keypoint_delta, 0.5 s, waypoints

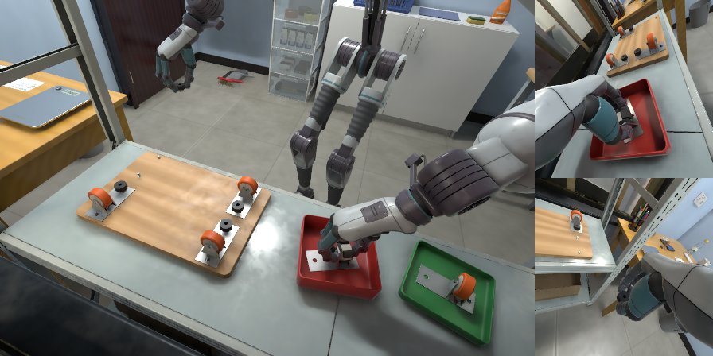R -253 408 845, 0 100 0, -87 0 -50, 19, tips 22 38 153, 33 79 154, 9 76 154. L 196 505 316, 0 100 -1, 100 1 10, 27, tips 22 -34 153, 33 -81 154, 11 -80 155. Base. Camera 1253, 5 69 72, 100 -7 0

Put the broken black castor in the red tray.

R500500500486499491514499507t501512497i499495499m499493498 L500495500514500502489500500t500505500i500493500m499493500 B500500500
